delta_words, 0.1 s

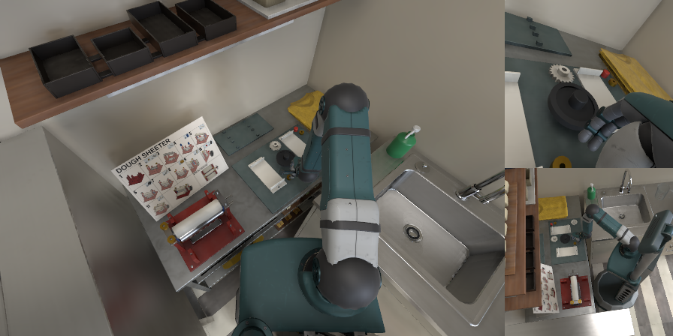R 189 894 532, -13 99 3, 25 0 97, 37, tips 15 21 124, 24 73 125, 6 73 125. Base. Camera 971, 0 85 53, 100 0 0

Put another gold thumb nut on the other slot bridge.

R left 2 down 22 away 2 tipaway 0 open 1t500500500i500500500m500500500
